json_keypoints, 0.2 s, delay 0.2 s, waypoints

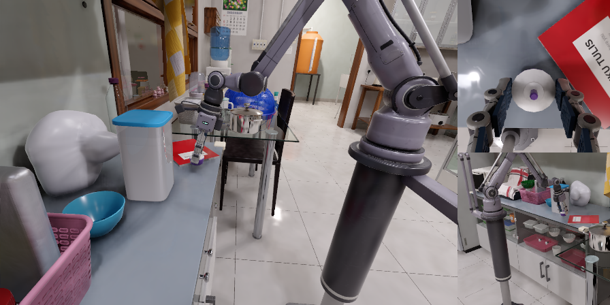R 494 -125 55, 25 -1 -97, 0 -100 1, 47. Camera 378 515 342, 2 -92 -39, -100 -5 6
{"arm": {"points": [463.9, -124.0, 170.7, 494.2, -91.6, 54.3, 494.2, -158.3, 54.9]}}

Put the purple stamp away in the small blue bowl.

{"arm": {"points": [441.2, -40.9, 171.5, 470.4, -9.9, 55.2, 470.9, -71.5, 55.2]}}
